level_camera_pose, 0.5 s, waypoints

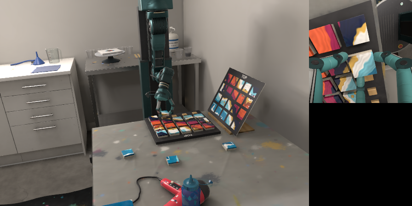R 18 643 1448, 0 100 0, 53 0 85, 58, tips 0 -38 152, 32 19 152, -32 18 152. Base. Camera 705, -2 37 93, 100 6 0
R505661612500600500553500585058t500500500i500500500m500500500 B500500500

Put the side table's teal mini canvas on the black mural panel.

R505667612500600500553500585043t500508498i493493498m507494498
